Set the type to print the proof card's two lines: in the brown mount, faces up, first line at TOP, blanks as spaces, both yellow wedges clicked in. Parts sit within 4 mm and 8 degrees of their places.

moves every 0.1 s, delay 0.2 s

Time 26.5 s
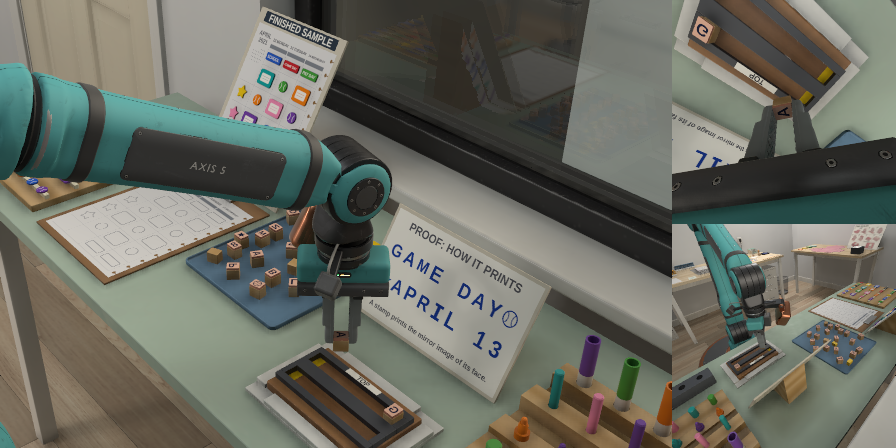C532 R507680468499600501400500492019

R521507466499463500500
R515507476499474500500
R510506485499483500500
R505503492
hold
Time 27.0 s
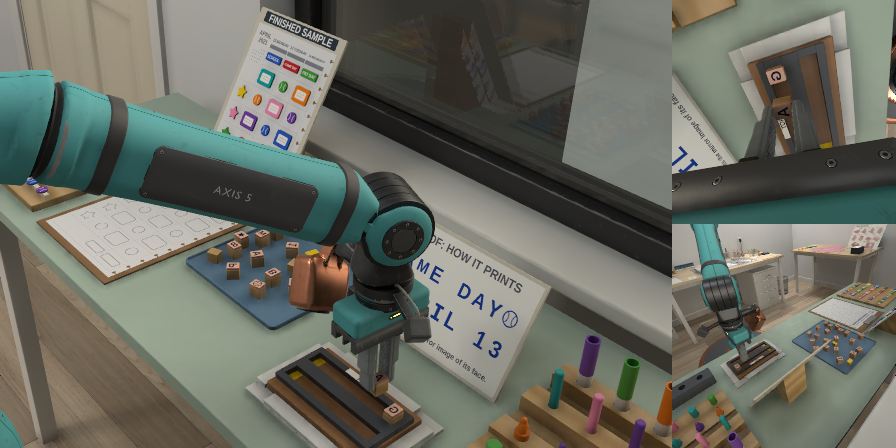C532 R516683453499600500420500440019

R499499499500499499500
hold
hold
R500504499
R501510498
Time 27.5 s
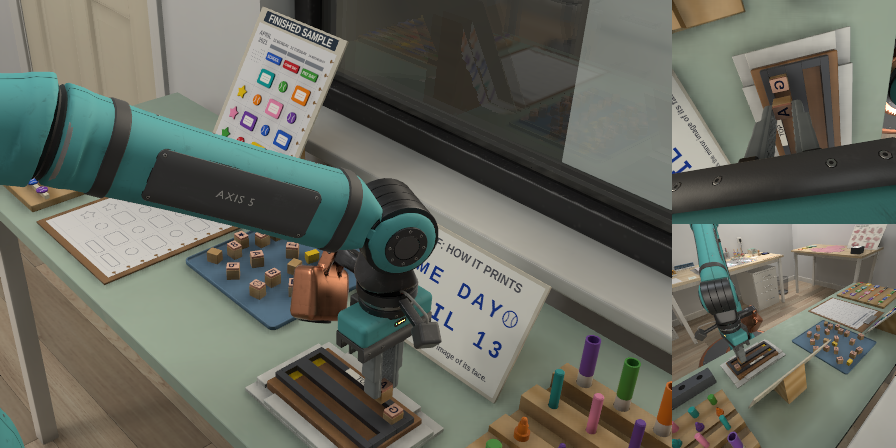C532 R518684451500600500425500434019

R501513498
R500512499
R499510499
R499508499
R500505499
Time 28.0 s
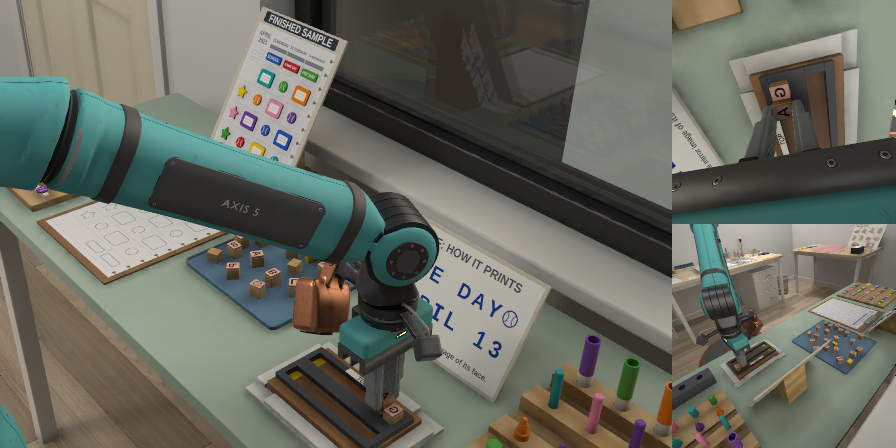C532 R518688451500600500425500434019

R501502498
hold
hold
hold
R499499500500500500510
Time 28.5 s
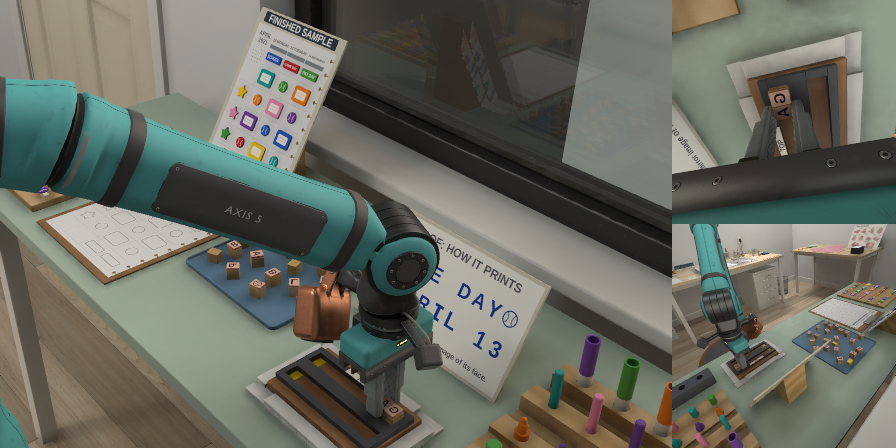C532 R518690451500600500425500434019

R499499500500500500509
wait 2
R499498499
R499493499
R499486501
R497481506
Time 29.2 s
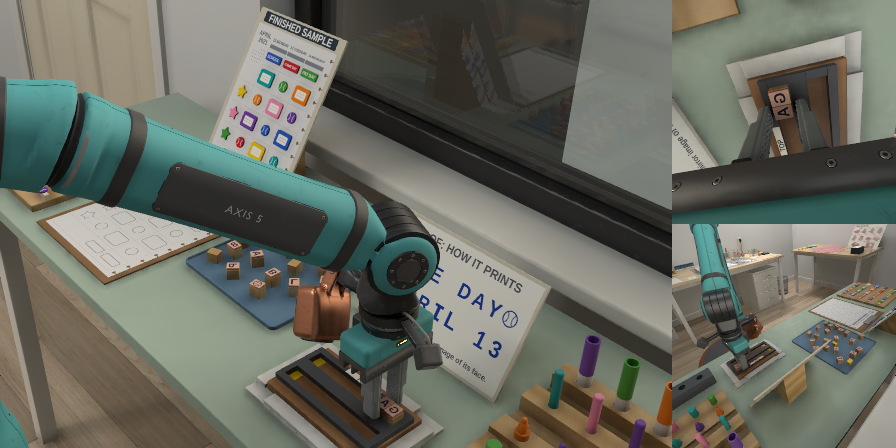C532 R518690451500600500425500434028

R493479514500500500492
R487480525
R483482537
R478486549
R474491557501499500500
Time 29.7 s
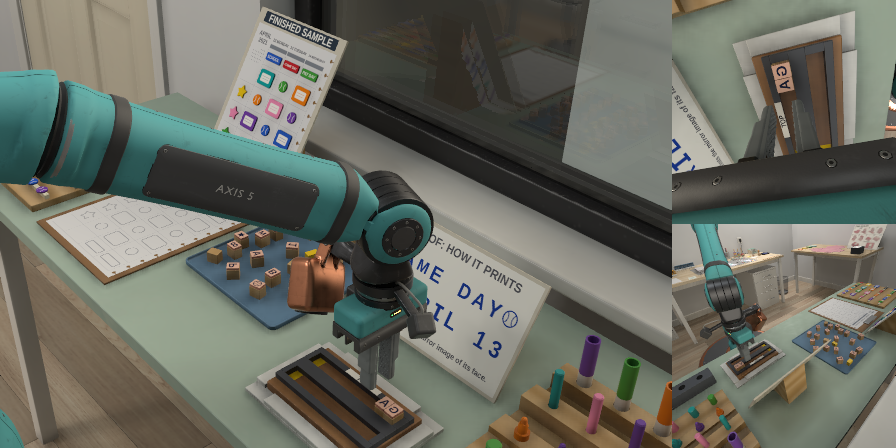C532 R516682457500600500425500434020

R471495562
R470497564
R471499565501499501500
R471499565
R471500565
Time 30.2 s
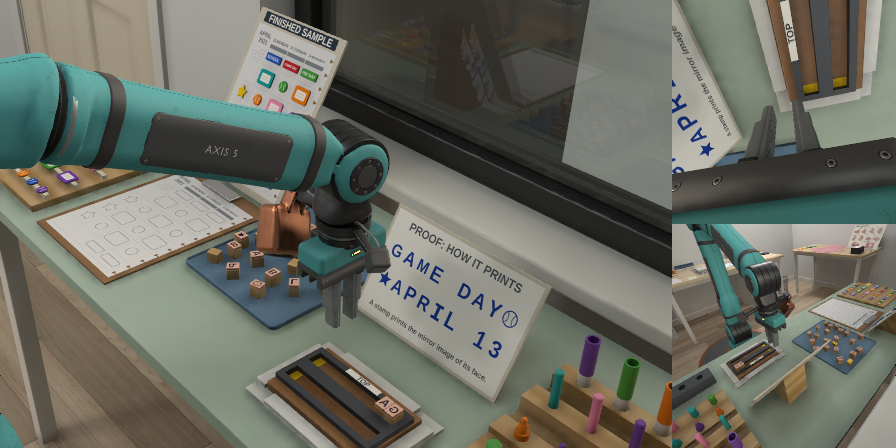C532 R504679483500600500425500434020

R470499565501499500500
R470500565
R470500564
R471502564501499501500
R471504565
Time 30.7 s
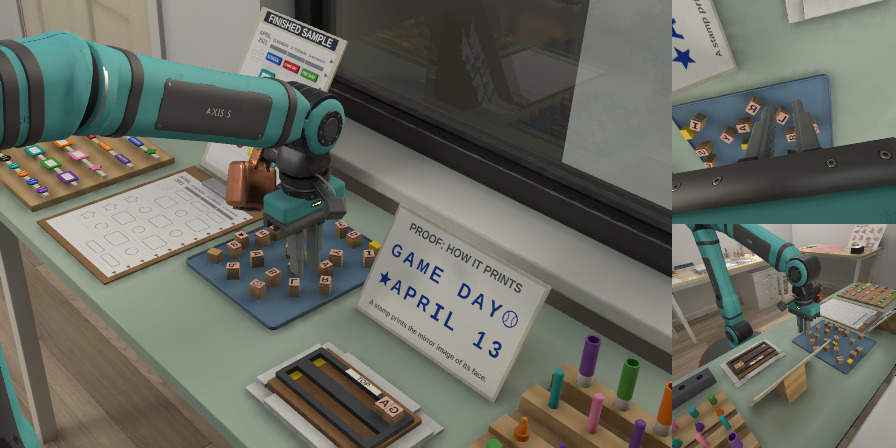C532 R492679512500600500426500433020

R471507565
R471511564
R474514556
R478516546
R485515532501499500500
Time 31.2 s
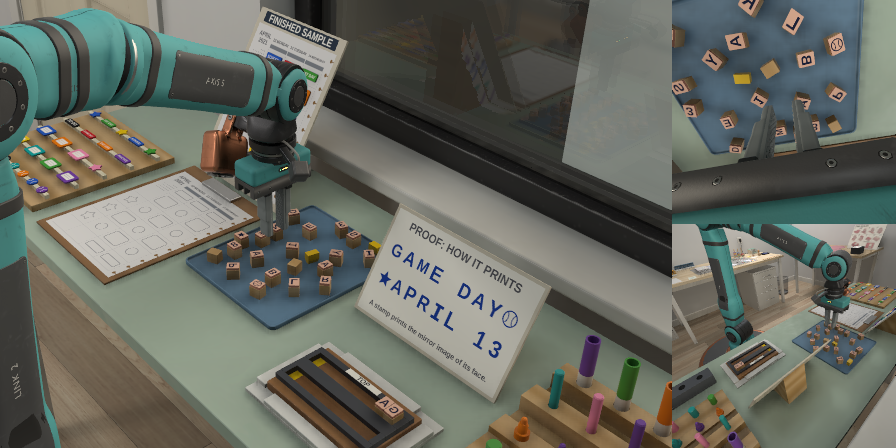C532 R479682541500600500426500432020

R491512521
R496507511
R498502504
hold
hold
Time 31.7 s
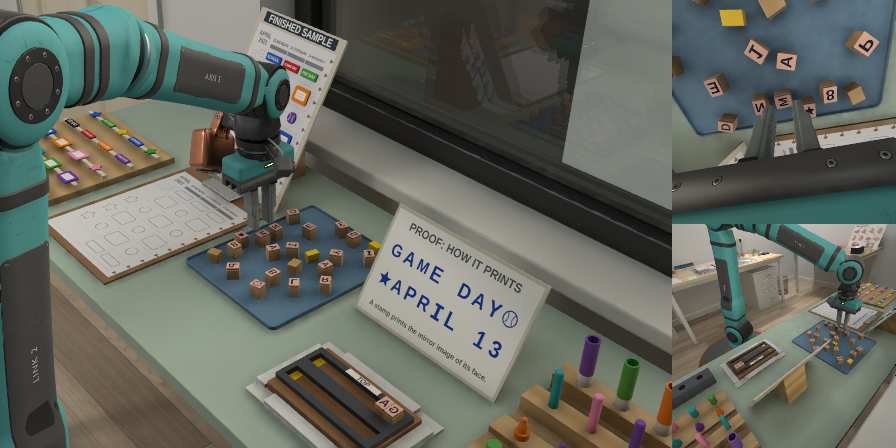C532 R473688553500600500427500432020

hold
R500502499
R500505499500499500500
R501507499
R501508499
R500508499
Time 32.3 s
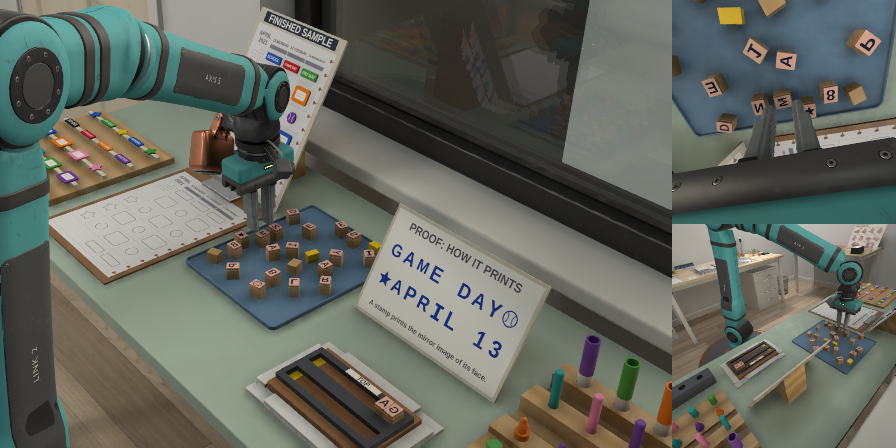C532 R473689553500600500427500431020

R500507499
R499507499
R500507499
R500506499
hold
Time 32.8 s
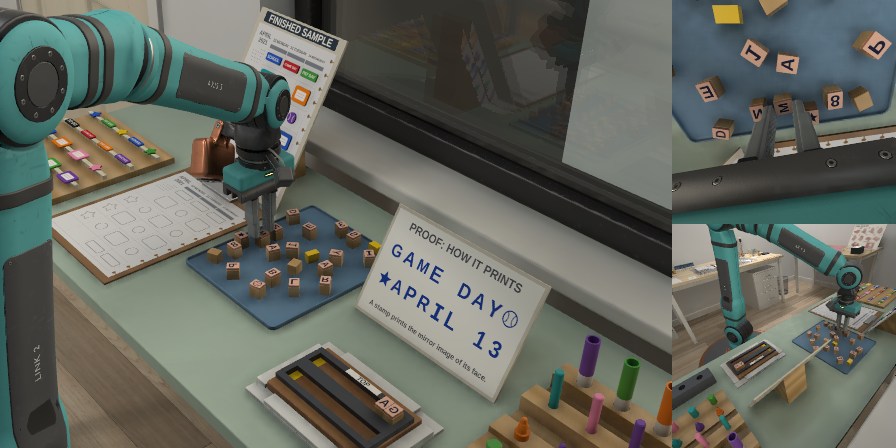C532 R474692553500600500428500431020

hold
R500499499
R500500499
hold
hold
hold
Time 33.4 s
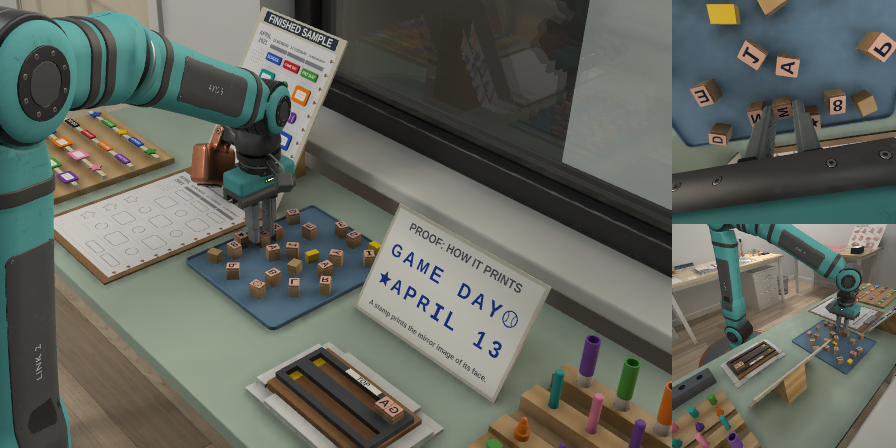C532 R474694553500600500428500431020

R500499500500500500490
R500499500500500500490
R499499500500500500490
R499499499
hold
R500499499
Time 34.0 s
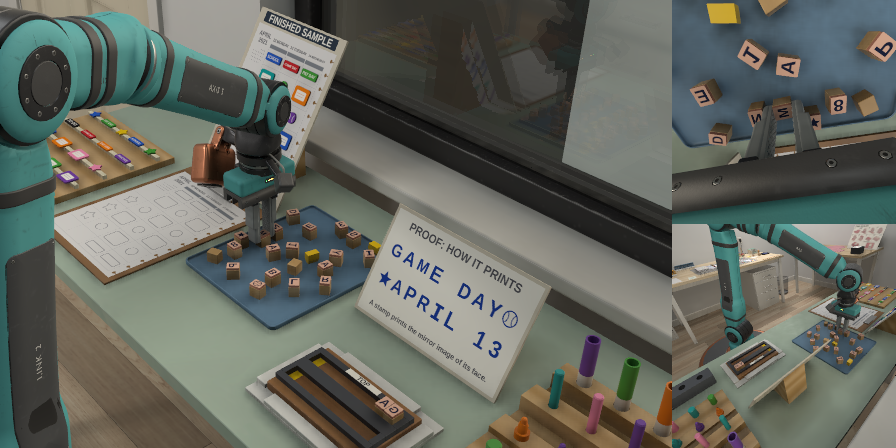C532 R474695553500600500428500431019

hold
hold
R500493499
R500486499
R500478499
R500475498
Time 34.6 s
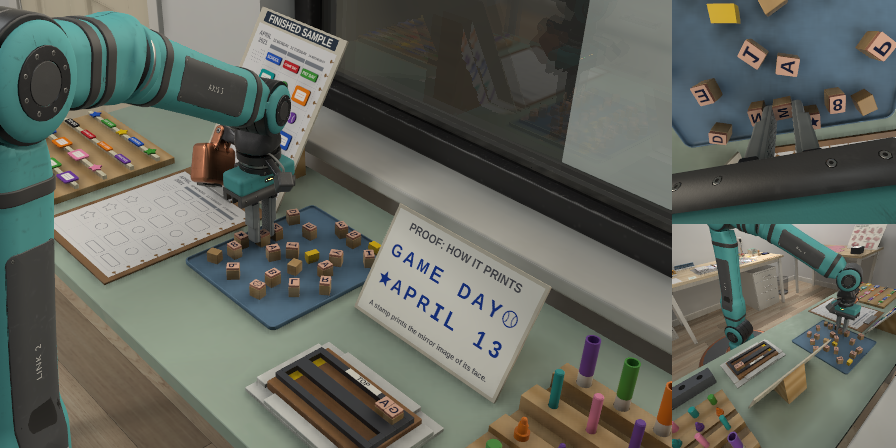C532 R474694553500600500428500431019

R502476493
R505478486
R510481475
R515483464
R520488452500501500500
